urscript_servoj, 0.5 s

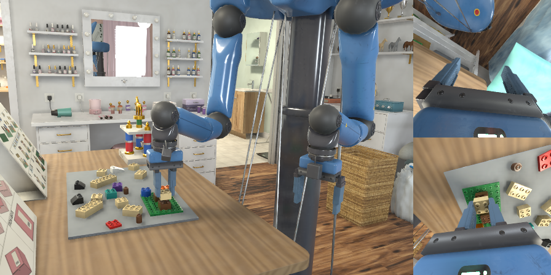R joints -10 4 106 0 -110 129, 445 -152 67, 0 0 -100, 87 -49 0, 30. L joints 1 -29 136 0 -107 -1, 250 219 78, 0 0 -100, 0 100 0, 94. Torso joints 713. Base. Camera 1091 535 424, -75 -62 -20, -64 77 3
servoj([-0.1728, 0.0633, 1.8537, -0.0011, -1.9220, 2.2581]) # right
rq_move(172) # right
servoj([0.0211, -0.5079, 2.3823, -0.0002, -1.8744, -0.0214]) # left
rq_move(0) # left
set_torso([0.713])
set_base([0.000, 0.000, 0.0000])

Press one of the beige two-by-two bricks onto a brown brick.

servoj([-0.1725, 0.0598, 1.8341, -0.0014, -1.8988, 2.2577]) # right
rq_move(254) # right
set_base([0.000, 0.000, 0.0002])
